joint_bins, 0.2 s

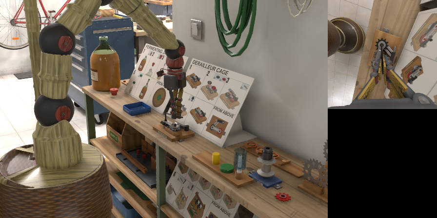R joints -30 9 29 95 0 47 80, 499 269 91, 0 -1 -100, 76 65 0, 3. Torso joints 67. Base. Camera 155 -1301 708, 17 92 -35, 98 -19 -1

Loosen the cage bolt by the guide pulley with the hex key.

126 135 126 120 129 131 62 0 128 128 128 128
